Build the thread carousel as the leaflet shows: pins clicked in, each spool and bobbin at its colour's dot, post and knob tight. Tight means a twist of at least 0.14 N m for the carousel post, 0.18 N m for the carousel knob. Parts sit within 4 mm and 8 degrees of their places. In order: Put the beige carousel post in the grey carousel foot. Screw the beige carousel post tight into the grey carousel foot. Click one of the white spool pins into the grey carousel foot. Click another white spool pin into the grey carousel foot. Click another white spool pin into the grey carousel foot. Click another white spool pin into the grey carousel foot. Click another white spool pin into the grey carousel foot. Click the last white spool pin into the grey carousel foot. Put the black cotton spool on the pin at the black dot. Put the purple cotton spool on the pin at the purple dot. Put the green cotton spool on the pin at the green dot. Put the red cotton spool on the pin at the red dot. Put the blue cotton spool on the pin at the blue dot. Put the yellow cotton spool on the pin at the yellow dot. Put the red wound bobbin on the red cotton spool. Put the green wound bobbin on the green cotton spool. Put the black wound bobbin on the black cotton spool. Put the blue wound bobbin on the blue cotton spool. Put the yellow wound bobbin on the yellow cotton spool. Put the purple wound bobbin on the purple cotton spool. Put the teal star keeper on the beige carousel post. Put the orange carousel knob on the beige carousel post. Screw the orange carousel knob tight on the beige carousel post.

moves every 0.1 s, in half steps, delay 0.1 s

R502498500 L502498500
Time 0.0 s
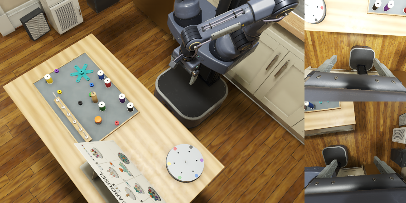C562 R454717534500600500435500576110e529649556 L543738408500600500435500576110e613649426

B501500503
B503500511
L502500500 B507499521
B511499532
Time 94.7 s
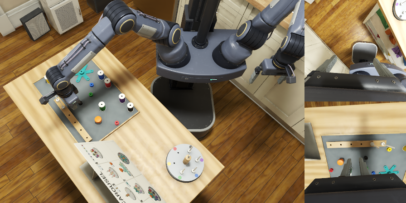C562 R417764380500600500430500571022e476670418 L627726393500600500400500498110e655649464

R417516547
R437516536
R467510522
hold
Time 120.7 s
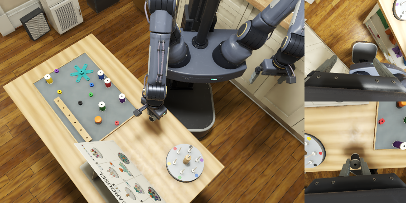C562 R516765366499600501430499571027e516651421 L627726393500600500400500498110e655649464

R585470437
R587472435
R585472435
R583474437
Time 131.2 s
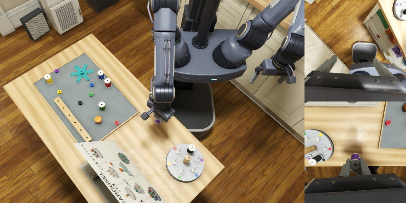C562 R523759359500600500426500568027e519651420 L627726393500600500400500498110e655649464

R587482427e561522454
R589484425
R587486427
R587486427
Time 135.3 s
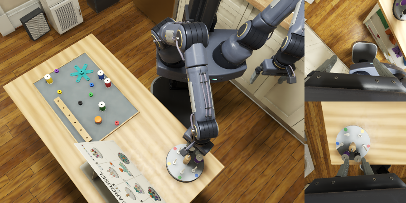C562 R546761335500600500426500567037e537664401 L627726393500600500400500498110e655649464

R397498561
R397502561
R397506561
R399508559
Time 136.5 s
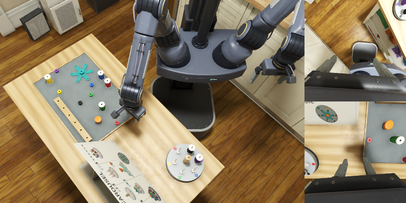C562 R485768369500600500426500567045e503653422 L627726393500600500400500498110e655649464

R399518559
R401520559
R401524559500502502500
R406526556
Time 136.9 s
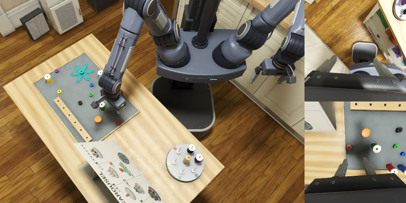C562 R461773383500600500427500568045e495655424 L627726393500600500400500498110e655649464

R419532548
R441532536
R467520520
hold
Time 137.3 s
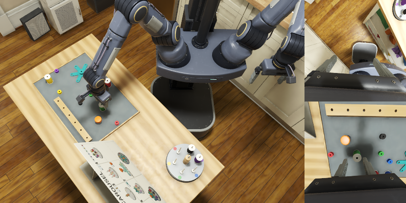C562 R450778389500600500427500568045e488659422 L627726393500600500400500498110e655649464

R502498502
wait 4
R502498502
hold
hold
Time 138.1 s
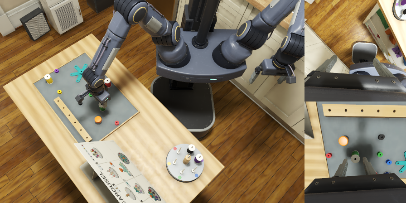C562 R450778389500600500427500568045e488659422 L627726393500600500400500498110e655649464

R502518502
R502536502
R501542504
R502532502
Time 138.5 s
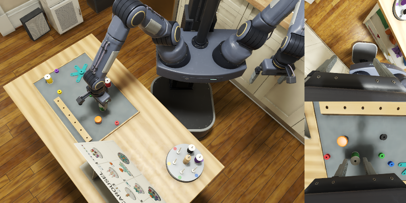C562 R451784389500600500427500568045e486662419 L627726393500600500400500498110e655649464

R500518502
hold
hold
R502498502500500500460
R502498502500500500460
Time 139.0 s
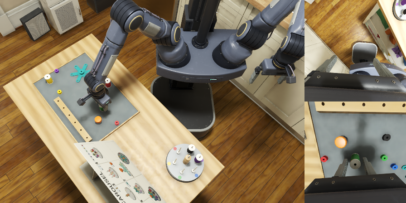C562 R451787389500600500427500568045e485664417 L627726393500600500400500498110e655649464

R502498502500500500460
hold
hold
R500498502498500500470
hold
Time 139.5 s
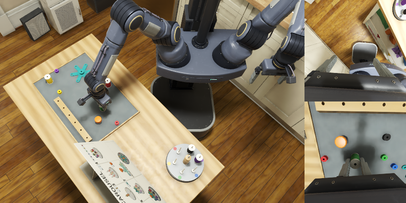C562 R451787389500600500427500568028e485664417 L627726393500600500400500498110e655649464

R502498502500500500500
hold
hold
hold
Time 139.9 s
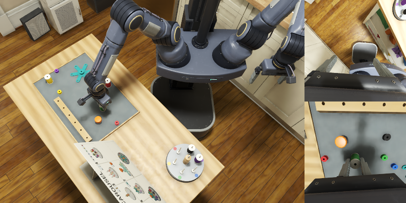C562 R451787389500600500427500568028e485663417 L627726393500600500400500498110e655649464

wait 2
R511476493
R525454481
R547444462
R566452446e548478500
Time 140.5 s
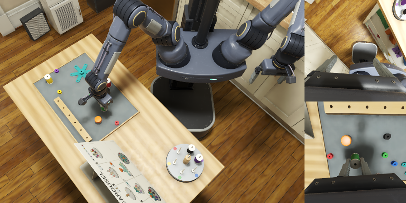C562 R458778383500600500427500568028e490659420 L627726393500600500400500498110e655649464

R577458438e549482493
R581462434e546486490
R583466435
R583468435
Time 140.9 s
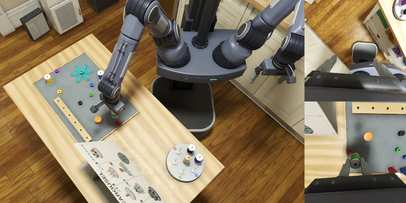C562 R472772371499600500427499568028e500656418 L627726393500600500400500498110e655649464

R584470433
R581474434
R584474433
R584474433
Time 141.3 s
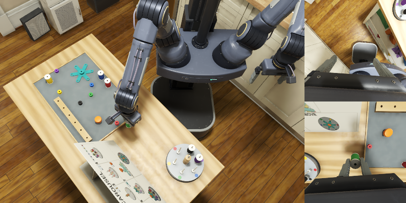C562 R492765355500600500427500568028e508656414 L627726393500600500400500498110e655649464

R584476433
R581478434
R584478433
R584480433
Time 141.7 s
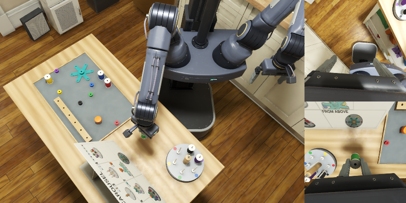C562 R507761343500600500427499568028e517659407 L627726393500600500400500498110e655649464

R584480433
R584480431
R584482431
R584484433
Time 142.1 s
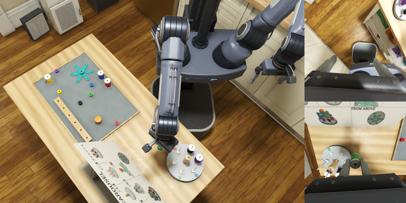C562 R525757328500600500427499568028e527665399 L627726393500600500400500498110e655649464

R584484433
R579486434
R570492443
R554498457
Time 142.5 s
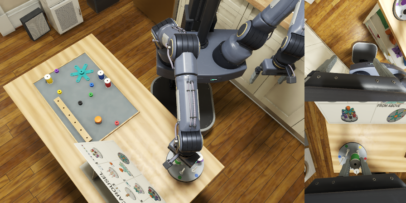C562 R542755315499600500427499568028e535676390 L627726393500600500400500498110e655649464

R529500476
hold
R500498502
hold
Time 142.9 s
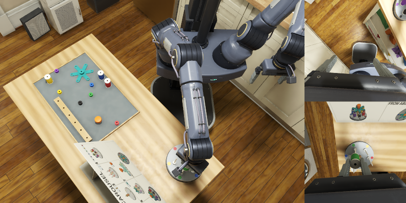C562 R546755311500600500427500568028e537680388 L627726393500600500400500498110e655649464

R500500502
R498514502
R497530504
R499530504
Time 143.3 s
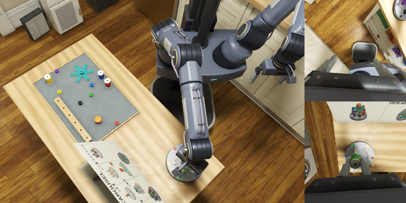C562 R546759311500600500427500568028e538680387 L627726393500600500400500498110e655649464

R500520502
R500522502
R499534504
R500544502
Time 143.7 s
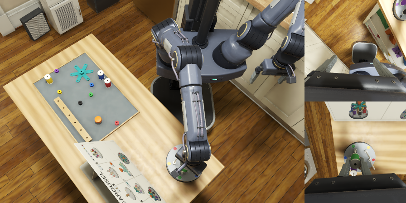C562 R546764312500600500427500568028e538682386 L627726393500600500400500498110e655649464

R500546502
R498548502
R498548502
R500542502
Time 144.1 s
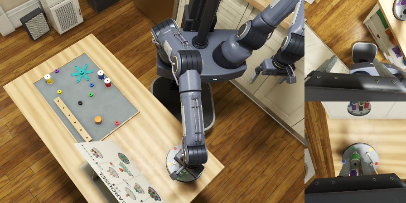C562 R546776311500600500427500568028e538686384 L627726393500600500400500498110e655649464

R500532502500500500515
R500516502500500500508
R500504502
hold
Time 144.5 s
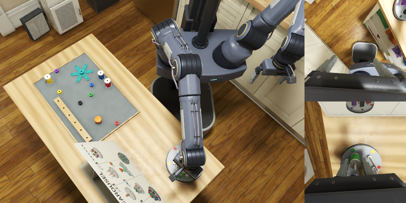C562 R546779311500600500427500568043e539688383 L627726393500600500400500498110e655649464

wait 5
R498498502
hold
hold
R497464504
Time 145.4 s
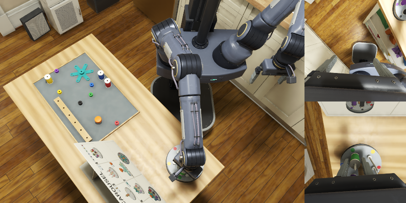C562 R546779311500600500427500568036e539688383 L627726393500600500400500498110e655649464

R497430504
R493418509
R485430520
R463450548e484440540
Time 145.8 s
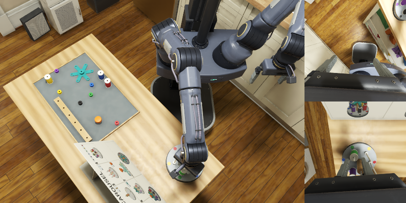C562 R543764314500600500427500568036e537680387 L627726393500600500400500498110e655649464

R442470573500498500508e475428553
R427488589
R425496593
R425502595500498500500
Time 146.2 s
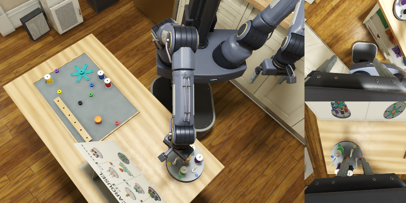C562 R530761330500600500426500567043e530665399 L627726393500600500400500498110e655649464

R427504591
R425506593
R425508593
R427510591
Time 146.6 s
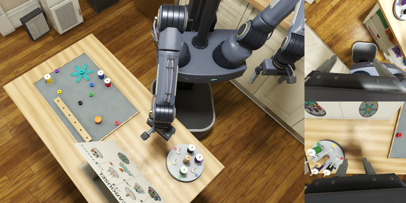C562 R515763349500600499425501567044e520656411 L627726393500600500400500498110e655649464

R427510591502498500500
R427510593
R427512593
R427514593500498500500
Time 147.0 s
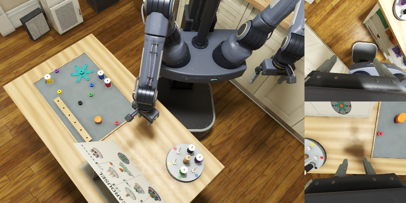C562 R499766368500600500425500566044e510651423 L627726393500600500400500498110e655649464

R429514589
R427514591
R427514591
R429516589
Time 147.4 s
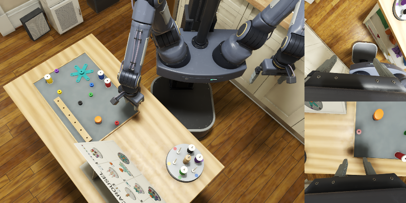C562 R482769389501600500424501565044e501650434 L627726393500600500400500498110e655649464

R429518591500498502500
R427518591
R425518593
R427518589502498500500
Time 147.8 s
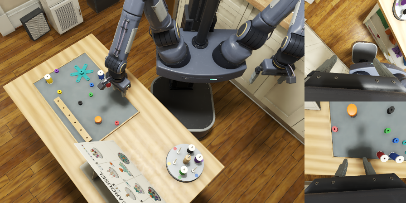C562 R466773408500600499424501564044e496650441 L627726393500600500400500498110e655649464

R431522590
R441522577
R452520560
R473512533
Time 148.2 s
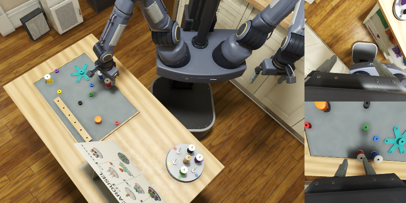C562 R456778422500600500423500564044e491652440 L627726393500600500400500498110e655649464

R490504513
hold
hold
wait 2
R502500500
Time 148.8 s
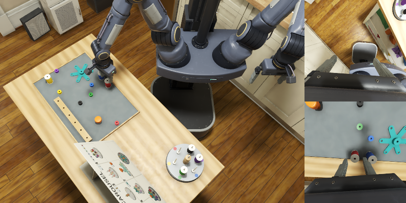C562 R454778423500600500423500564044e490652440 L627726393500600500400500498110e655649464

R502500498
hold
hold
hold
R502518502
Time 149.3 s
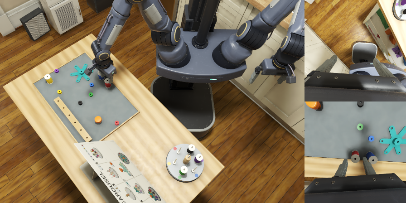C562 R454779423500600500423500564044e490652439 L627726393500600500400500498110e655649464

R502538502
R499542504
R500532502
R500516502
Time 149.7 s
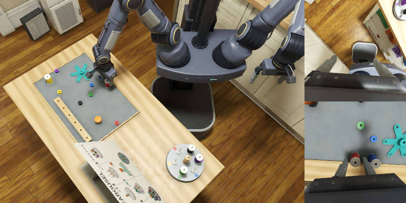C562 R455787423500600500423500564044e486656433 L627726393500600500400500498110e655649464

hold
R500500502
R500500500498500500460
R500498500500500500460
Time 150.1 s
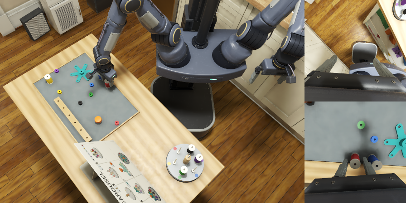C562 R454787423500600500423500564044e485657433 L627726393500600500400500498110e655649464

R500498500500500500460
R502498500500500500462
hold
hold
hold
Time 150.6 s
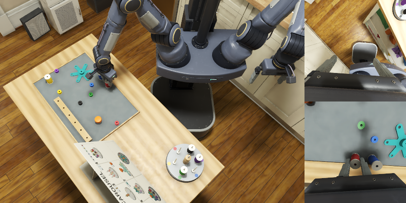C562 R454787423500600500423500564029e485657432 L627726393500600500400500498110e655649464

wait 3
R511476493
R523454479
R544446456
R563452440
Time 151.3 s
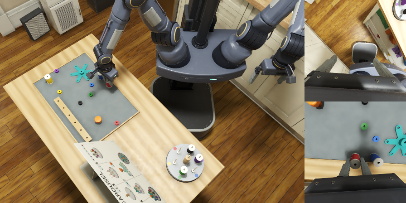C562 R459779418500600500423500564029e491652437 L627726393500600500400500498110e655649464

R572458431
R575462425
R577468424e528490502
R577470426e528492490
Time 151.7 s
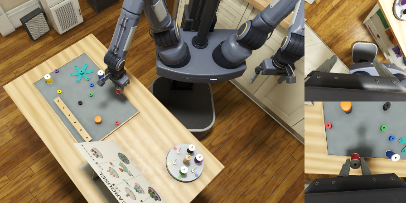C562 R474772403500600500423500564029e498649441 L627726393500600500400500498110e655649464

R579470422
R579472422
R579476424
R575476425
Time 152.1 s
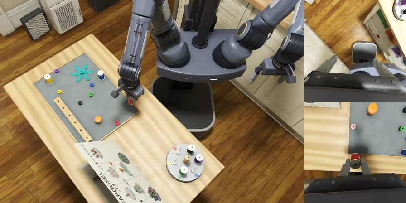C562 R491766386500600501423499564029e505648435 L627726393500600500400500498110e655649464

R577476422
R577476422
R579478422
R577480424
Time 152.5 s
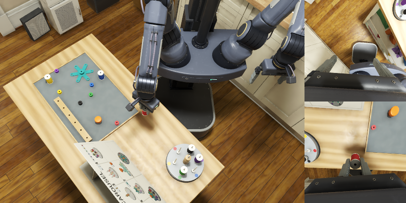C562 R507761370500600500423500564029e513649427 L627726393500600500400500498110e655649464

R577480424
R577480424
R577480424
R577482424
